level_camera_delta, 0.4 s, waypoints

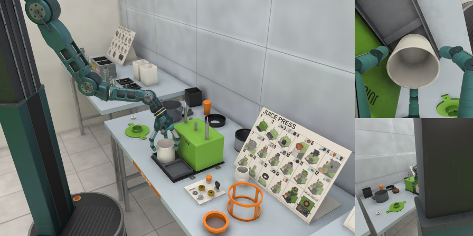R -75 772 1203, 2 100 0, -87 2 49, 98, tips 0 -57 153, 49 29 152, -49 28 153. Base. Camera 860, -1 46 89, 100 2 0

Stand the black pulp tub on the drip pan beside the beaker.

R498406517500501501523t500489500i510506500m490506500
